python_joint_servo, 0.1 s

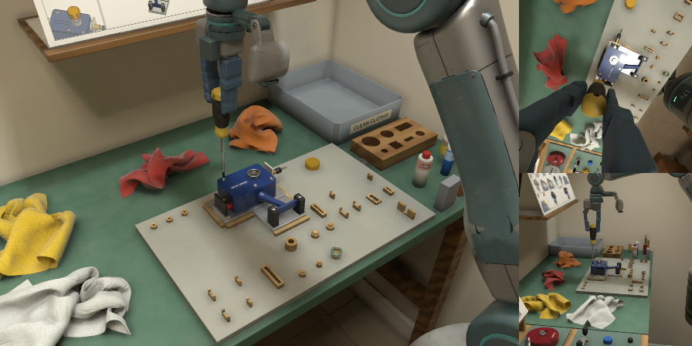R joints 4 30 76 2 75 -94, 636 -39 260, -1 3 -100, -100 1 1, 31. Torso joints 113. Base. Camera 13 436 695, 59 -53 -60, -66 -75 0
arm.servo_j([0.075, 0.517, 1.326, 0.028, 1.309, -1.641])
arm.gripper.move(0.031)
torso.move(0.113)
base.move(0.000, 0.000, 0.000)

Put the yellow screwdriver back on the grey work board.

arm.servo_j([0.077, 0.519, 1.302, 0.026, 1.335, -1.738])
arm.gripper.move(0.021)
